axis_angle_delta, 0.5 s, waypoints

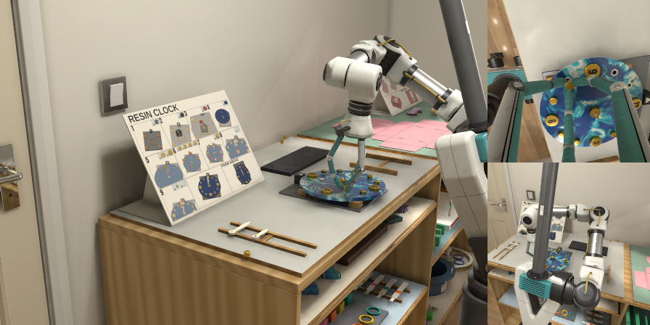R 364 186 903, 12 1 -99, 82 -56 9, 11, tips 0 -11 199, 11 7 199, -10 6 199. Base. Camera -316 1467 1418, 60 -74 -30, -78 -63 0

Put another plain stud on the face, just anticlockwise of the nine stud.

position: -0.1 0.0 -1.0; rotation: 0.65 0.67 0.36 0.1; gripper: 0.0; thumb: 0.0 0.9 -0.3; index: -1.4 -0.8 -0.6; middle: 1.3 -0.8 -0.5
base: 0.0 0.0 0.0
